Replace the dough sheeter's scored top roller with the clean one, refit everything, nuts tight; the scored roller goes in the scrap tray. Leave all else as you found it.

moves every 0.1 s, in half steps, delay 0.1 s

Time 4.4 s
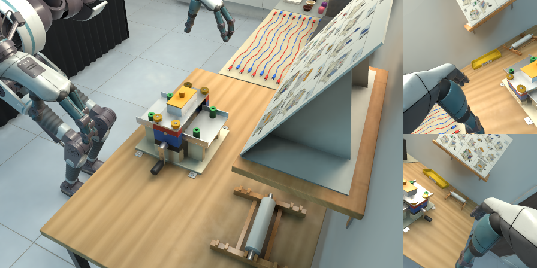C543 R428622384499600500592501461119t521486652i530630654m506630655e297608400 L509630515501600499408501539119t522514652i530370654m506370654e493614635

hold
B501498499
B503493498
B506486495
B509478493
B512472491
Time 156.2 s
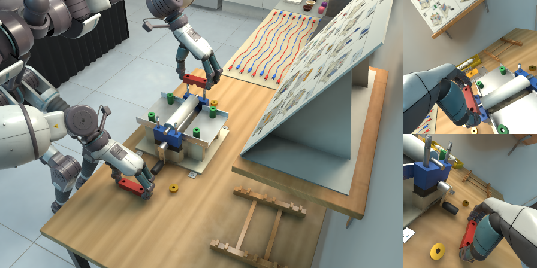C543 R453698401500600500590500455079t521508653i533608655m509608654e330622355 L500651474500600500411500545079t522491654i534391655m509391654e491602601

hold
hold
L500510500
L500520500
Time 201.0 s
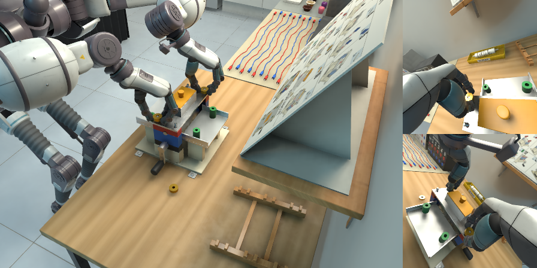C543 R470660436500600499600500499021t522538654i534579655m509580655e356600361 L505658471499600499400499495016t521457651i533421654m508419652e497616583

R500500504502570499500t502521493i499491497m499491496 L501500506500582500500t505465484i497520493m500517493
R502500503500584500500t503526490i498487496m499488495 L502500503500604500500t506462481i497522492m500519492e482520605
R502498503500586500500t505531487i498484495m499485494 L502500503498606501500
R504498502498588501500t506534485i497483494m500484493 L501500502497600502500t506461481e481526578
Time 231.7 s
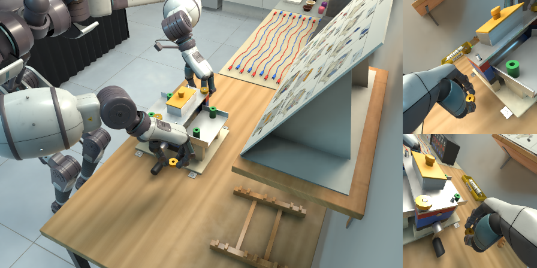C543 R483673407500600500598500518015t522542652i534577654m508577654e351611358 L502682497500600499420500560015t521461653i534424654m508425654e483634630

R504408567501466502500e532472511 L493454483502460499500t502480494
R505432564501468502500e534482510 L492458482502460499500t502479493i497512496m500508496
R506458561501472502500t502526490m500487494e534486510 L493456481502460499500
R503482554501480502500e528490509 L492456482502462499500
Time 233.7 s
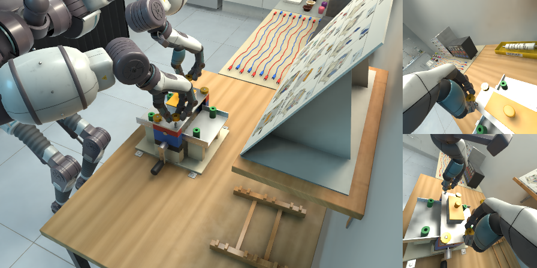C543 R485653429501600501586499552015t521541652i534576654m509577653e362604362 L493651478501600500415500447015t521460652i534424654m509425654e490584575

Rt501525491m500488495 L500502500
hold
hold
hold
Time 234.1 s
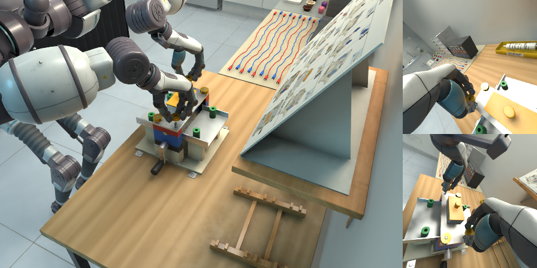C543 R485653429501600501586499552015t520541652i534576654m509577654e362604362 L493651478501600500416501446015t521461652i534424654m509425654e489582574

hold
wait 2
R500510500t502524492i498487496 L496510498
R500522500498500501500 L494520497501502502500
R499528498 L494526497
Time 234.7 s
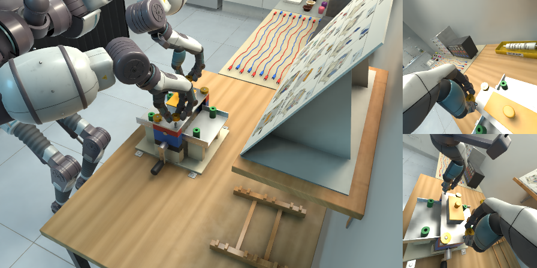C543 R485653429501600501586499552016t520541652i534576654m509577654e362605362 L493651478501600500416501446015t521461652i534424654m509425654e489583574

R500524500t503523492i498489496m499489495 L499524498e502506496
R500516500t503522492i498490496 L500518500
R500510500t502520493m499490496 L500510500t503478493
Rt502522493
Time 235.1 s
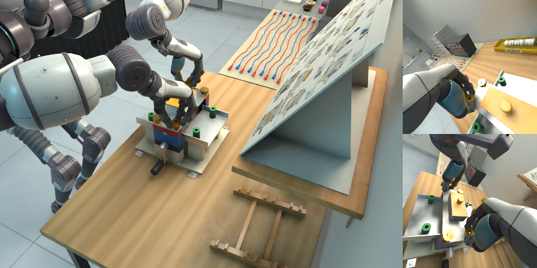C543 R484659429500600500586500552015t520540652i534575654m509577653e362607362 L492657478500600501415500447015t521461652i534424654m509425654e490584573

Rt503526491i497488496m500488495
Rt504528489i497487495m500487494
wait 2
R502502499501504502500t504529489i497486495 L499500498498504501500
R502502499501512502500t504530488m499486494 L497500499498512501500
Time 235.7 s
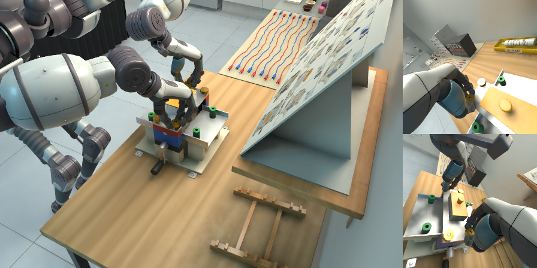C543 R484659429500600500586500552015t520541652i534576654m509577653e362607362 L492657478500600500415500447015t521460652i534424654m509425654e490585573

R500502500500536500500e493474504 L498502501498540501500
R500502500500560500500t504529489i498486495m499487495 L498502501500572500500
R501502502500574500500e503478505 L498502501498588501500e495516591
R501502502500578500500e523518503 L500502500499590503500
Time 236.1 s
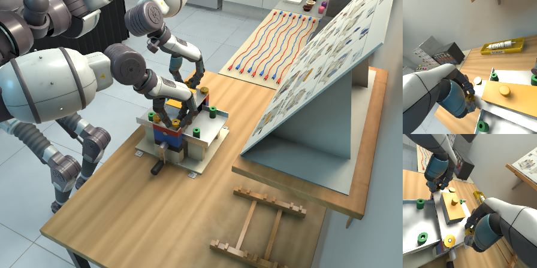C543 R484659429499600501597500525015t520541652i534576654m508577653e361603362 L492657478500600500402500479015t521460652i534423654m509425654e490586580

R500502500500582500500t503527490m500488495e540548502 L499502498499590503500t503478492i497515495
R502502499498592501500t503526491i497487496e567564507 L497502499498590501500
R502502499498602501500t503523492i498489496m500489495e589554522 L498502501497588502500t503480493i497514495e486544599
R503502501498608501500t501511497i499495498m500495498 L498504501498588504500t501491497i499506498m500504498
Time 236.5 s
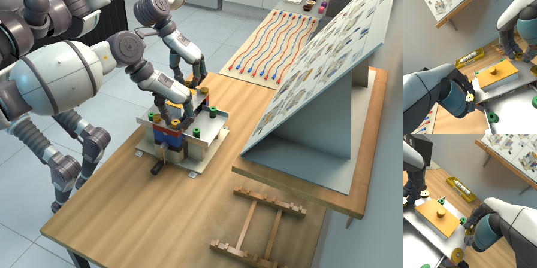C543 R484659430500600501594501465015t520541652i534576654m508577653e368610363 L492657478501600501408500539015t521460652i534423654m509424654e488591600

R502502499498608501500t500501500i501500500m499500500 L497502499498590504500t500501500i501500500m500500501e485544578
R500502500498584501500t500500499i500501500m500501500 L497502499497570502500m500499500
R497502499t500500499i500501500m500501500 Lt501501500i500499500
R495502499497486502500i499501500m500501500 L494502497498488501500m500499500e506516494
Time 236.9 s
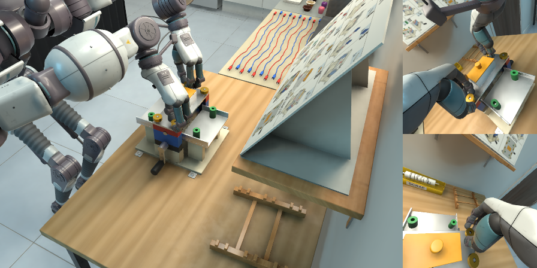C543 R485659430501600501557501418018t520538653i535576654m508578653e386612370 L492657478501600501438500579018t521462653i535422654m509423654e486599614

R494502497498434504500t501499500i500502500m500502500 L494502497501446502500t500502500i499498500m500498500
R495500496498404501500t500498500i500504500m500504500e412518456 L495502499500422500500t500503500i499496500m500497500
R495500496500396500500t500497500e405522456 L496500498502416499500m500498499
R496498498502398499500m500501500e413510465 L499498498502416499500i500498500
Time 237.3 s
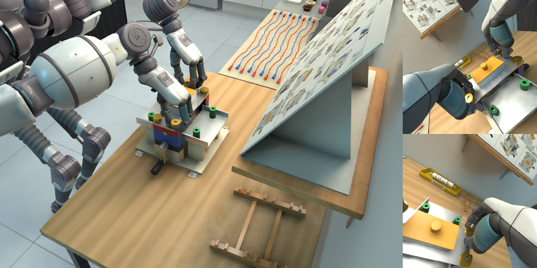C543 R484659429499600499585500448024t520537652i534581654m508581653e379613366 L492657478500600499416500554025t521464653i533419654m509419654e488599609

R500500500502402499500t500499500m500499500 L502500499502410499500i500501500
R502498499502408499500t501499501i499501500m501502501 L500500500503406498500t500501501i500499501m501499500
R501500497502412499500t501501501m501499501 L499500498503402498500t500498500i500503500e507460385
R500500496502414499500t501503501m501501501 L501498497503400498500t500496501i500501500m500499501e501460386
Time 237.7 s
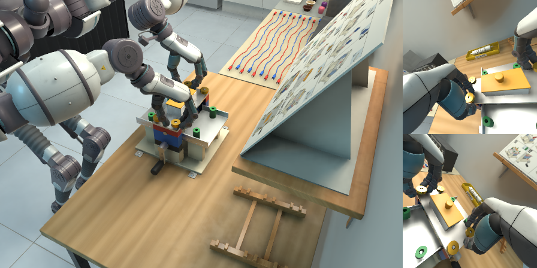C543 R484659430499600499600501504027t520535652i534582654m508582654e366617361 L491657478499600499400499503027t521465653i534417655m509418654e491593591

R501498497503426498500t501504500i500501500 L502496499505412497500i500500499e494458402
R502498499503458498500t501501500m500499500 L500498500505450497500t501500500i500502500
R501498502503498501500t501513497i499493499m500492498 L501498502503496498500t501488496i499508498m500506497
R499498503501540502500t500501501i500499501m500498500e493480500 L500500504500546500500t503471489i498518495m499516494e497500543
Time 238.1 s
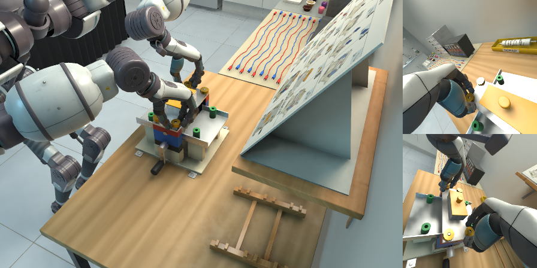C543 R484660429500600500587500549024t522538653i534584654m509581655e364621360 L492657477500600500414500450024t521462653i534419655m509417655e490586574

R499498505500568500500t500497500i500502500 L499500505500582500500t505458480i497524491m499522490
R499498505499584498500t502516495i499494498m499493497e514506504 L499498505500598500500t506459479i497523491m499521491e493518604
R500500504500588500500t505534486i498484495m499483493e540544509 L499500503498600501500t506459480
R501502502500594500500t506543479i497478493m499476489 L501500502497596502500i495523491m499519492
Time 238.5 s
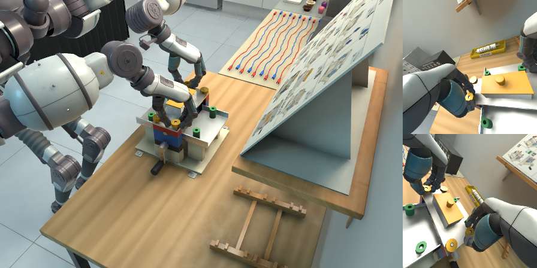C543 R484659429499600500599501512020t521540652i533581654m509581655e364619360 L491657478500600501400500494014t522456651i535422654m508422653e490587587

R503500501500600500500m499477489 L501500502497590502500t505462482i495522492m499518493e485540606
R504500502497604499500t503526490i498489497m499487495 L501500502497586502500t503477491i497513496m500511496
R503500501498608501500t500504499i500498500m500499500 L502500499499588503500t501496498i500503499m501502499
R504500500498598501500t500499500i500501500m500502501e597484548 L502500499498580504500t501500500i501500500m501500500e488542563
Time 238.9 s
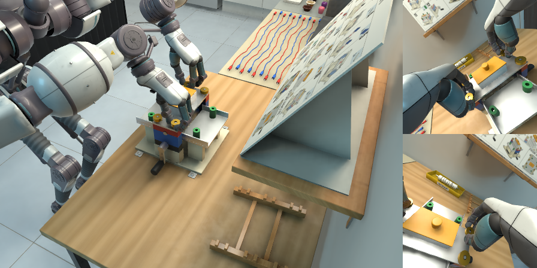C543 R484659430500600501579501439016t521542652i534579654m508578654e377622365 L492657479501600501421500561015t521457652i534422654m507421653e487595607

R502500499498560501500t500499500m500502500e558480531 L501500497497548502500t501500500m501499500
R499500498497510502500t501500500i499502500m500502500e511480507 L498500497498506501500t501499500i500499500
R497500495497452502500t501500500i500502500m500502500 L495500496500460500500t500499500i500498500m500498500e513512471
R497500495498412501500e422508462 L495500496500428500500t500500499i500497499m500497499
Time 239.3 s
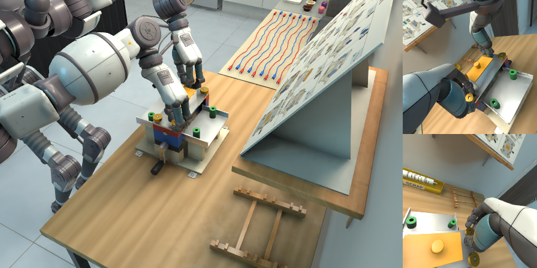C543 R485659430500600501555500416021t521539653i533581654m508580654e388618370 L492657479500600500440500580019t521460652i535421654m508420653e486600615

R497502495500396500500t501501499 L498502497500414500500i500498500
R498500497500394500500i500499500e410526460 L500498496502414499500i500499500m500499499
R498500497502398499500i500498500 L502500499503410498500
R501498497502406499500e441522479 L503500501503406498500i500501500e513458391
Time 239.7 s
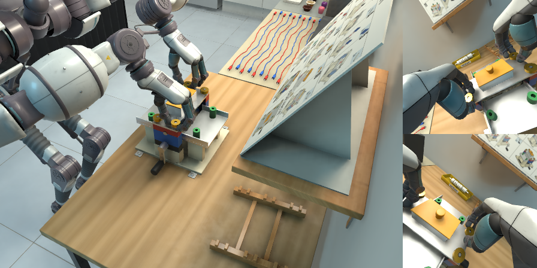C543 R484659430499600499597501475022t522540652i534582654m508582655e373621363 L491657478498600499405499532022t521460651i535419654m508416653e489598603

R501500497502410499500t499495501i500502501m501497500 L502500499502402496500t500503502i499501501m501496502e504444384
R501500497502412499500m501495500 L501498497504398495500t500501502i499503501
R501500497504418500500i500501500m501500500 L500498500505402497500i499499500e496458389
R502500499504450500500t501516496i499491498m500493497 L502500499503438498500t501494498i498505498m500504499e490460432
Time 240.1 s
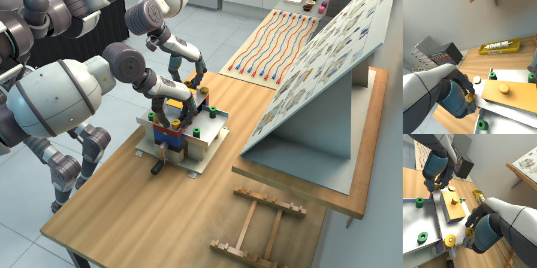C543 R484659429499600498596501529025t522536653i534583655m509580655e365625360 L491657478499600498404499474026t521462653i535419655m509413654e491589582

R501500502502488499500t504534488i498482495m499485493 L501498502503484498500t503476492i497514496m499513496e487462478
R498498504500534500500t506543480i497477492m498479490 L499496505502540499500t505462482i497522492m499520492
R498498504500568500500t505535484i497481493m499484492 L499498505502580499500t505459480i497522492m499518493
R499498505500586500500t504530488i497482494m500486494 L500498507500600500500t504460480i497525491m499519492
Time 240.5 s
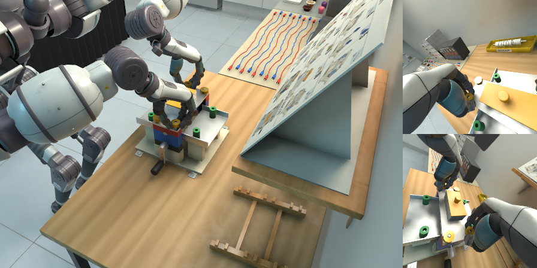C543 R484660429499600500593501536014t522543651i534579654m508576653e365627360 L491658477499600500406499466015t523456651i534422654m509419653e490584576

R500496504500590500500t504533485i497480493m500484492 L501496506498602501500
R500498504500594500500t505536484i496479493m499482492 L502498503498596501500e491542616
R502498503500600500500t504535484i496480493m499483492 L502498503498590501500t506463482i495520492m500515494
R502498503498604501500t502523492i498488496m499489496 L501498502497586502500t505476491i496512496m500510497e484542592
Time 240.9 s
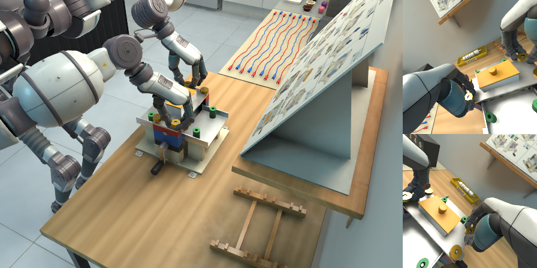C543 R484660429499600501596501473015t522543652i534579654m509576653e369623361 L491658478500600501406500533013t519456652i536425654m508420653e489591597

R504498502498606501500t500505498i500497499m500497499 L503498501497586502500t502494498i499503499m500503499
R503498501498600501500t500499500i501500500m501500500 L503498501497582502500t501500500i501499500m500500499
R503498501497564499500i500501500m501501500e564480534 L502498499497552502500t501500500e491524540
R500498500497516502500t501501500i500501500e520472514 L501500497497512502500t501500500i500499500m500499500
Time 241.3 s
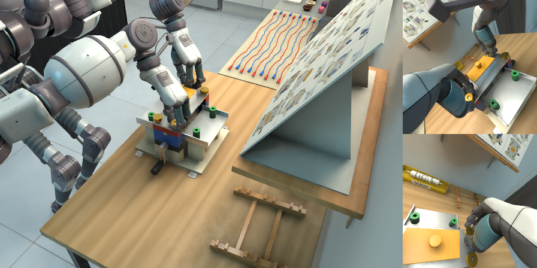C543 R484659430501600502556501417019t521540652i535580654m509577654e386620369 L492657479500600501439500579017t520459652i536423654m508419653e486600613

R499498498497458502500t501501500i500502500m500501500 L498500497500464500500i500499500e511508480
R498500497498416501500t501499499i500503500m500502499 L496500498500430500500t500500499i500497500m500496500
R498500497500396500500m500502499e403522452 L498500497502414499500i500497500
R498500497500392500500i500501500m500502499 L500500496501414497500t500501499
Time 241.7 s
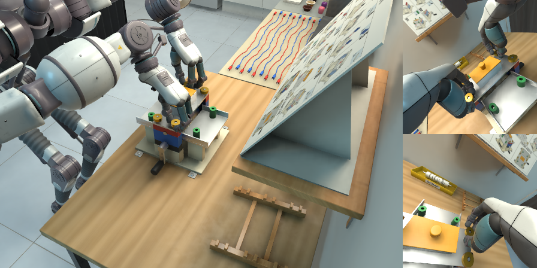C543 R484659430499600500580501440023t522538652i535582654m509580653e382618367 L491657478499600499419499559021t520460652i536421654m508416653e488601611

R498498497502398499500i500499500 L501500497502412496500m500501500
R501500497502406499500i500498500e440526477 L503500501503408498500t501501500i500499500e515464394
R501500497502410499500t500497502i499499501m500501502 L502498499503402498500t501503502i497502501m501498502e506446388
R501500497502412499500t500499502i499496501m500503502 L502498499503398498500t501500502i497504501m501501502e501450382
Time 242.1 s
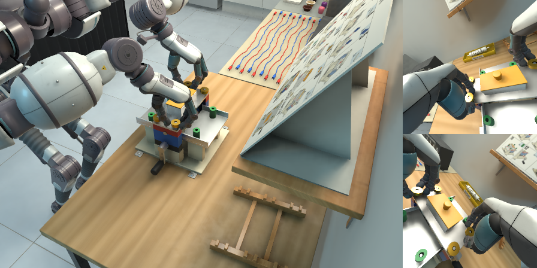C543 R484660430499600499600501505023t522538651i535582654m509582653e368623361 L491658478499600499400499502023t520461652i536419654m508416653e491595594

R501498497503416498500t500501501i499495500 L499498498505400497500i498500500m501505501e490438388
R501500497503442498500t500504500 L500500500505432497500m500504500e487450422
Rt501508498i499494498m500494498 Lm500505500
Rt502523492i498486495m499486495 L499496503502492499500t501492498i499508499m500503499
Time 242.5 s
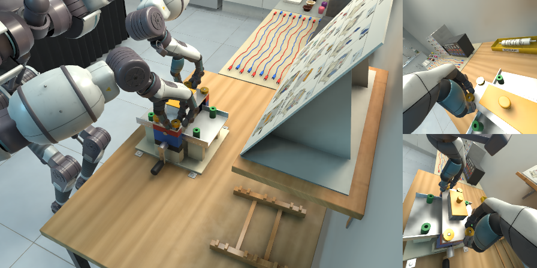C543 R484659429500600500586500551023t522539653i534580655m509584655e365626360 L492658477499600499414499448022t521461653i534419655m509418654e490584574

R499498503t504538483i496477492m499480492 L499496503t503479493i499514497m499509496
Rt505535485i497479493m499485494 Lt503470488i498518494m499512494
Rt504529488i497483494m500488495 Lt503474490i498516494m499509496
Rt504528489m500489496 Lt503476491i497516495m500508497
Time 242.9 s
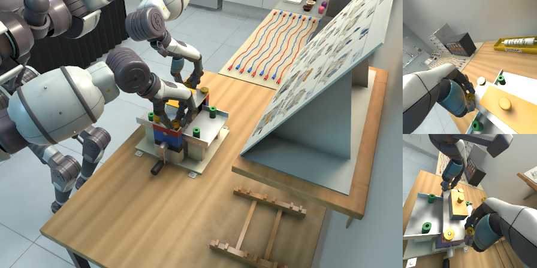C543 R484660429500600500586500551015t521542652i535577654m508578653e365627360 L491658477500600500415499447015t521458652i535422655m508423653e490584573

R498496501t503525491i497486495m500490496 L501496502t503478493i497515496m500507498
Rt503521492i497487496m500491497 Lt503479493i497514496m500506498
Rt502518494i497489497m500493498 Lt503481494i497513496m500505498
Rt502517495i497490497 Lt503483495i497511497m500503499
Rt502514496i498490497m500494498 Lt503485496i498510497
Rt502513496i498491497m500495498 Lt503487496i498509497m501501500
R500496500501514502500t502511496i498492497 L499498503500518500500t503488496
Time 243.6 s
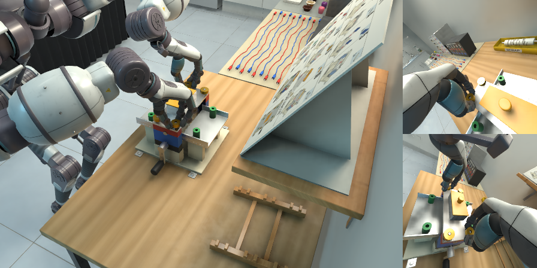C543 R484659429500600500586500551016t521541652i534577655m509578654e365627360 L492657477500600500415500447016t521459653i534422655m508423653e490584573

R499498503501546502500m500496498 L499498503500556500500t502490497i498508498m501500500e499504558
R499498503498574501500t502512496i498491497m500495498e500488500 L499498503498588501500
R498496504497588499500t501518494i498488496m500493497 L499498503498602501500t502487496i498509497m500502499
R499498503500592500500t503528489i497483494m500488495 L499500503498602501500t502486496i498511497e491534616
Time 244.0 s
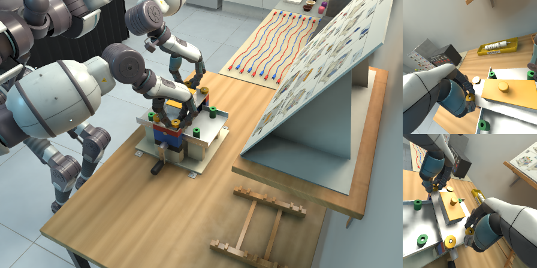C543 R484659429499600500598501518017t522541652i534578654m508578653e365625360 L492657478500600501401500486017t521459653i534421655m509422654e489585582

R501496502500594500500t504533486i496481493m499485493 L499500503498596501500t502485496m500503499
R500496500500600500500t505534485i496480493m499484493 L498498501497588502500t503483495i498511497m500504499e486538603
R501496502497604499500t502519494i498489497m500492497 L498500501497586502500t502491497i499507498m500502499
R500496500498606501500t500501500i500499500m501500500e596470546 L497500499498588504500t500499500i500501500m500501500
